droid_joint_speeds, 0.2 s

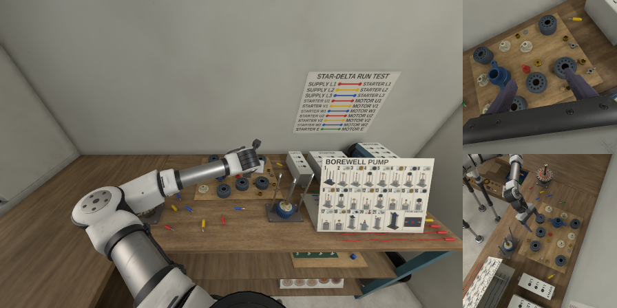R joints -73 93 86 127 123 69 -62, 772 68 168, 68 3 -73, 3 -100 -2, 86. Torso joints 638. Base. Camera 255 21 624, 78 19 -59, 24 -97 0

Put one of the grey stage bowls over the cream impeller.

[-0.14, -0.32, 0.43, -0.29, 0.25, -0.58, 0.59, 0.22, 0.000, 0.000, 0.000, 0.00]
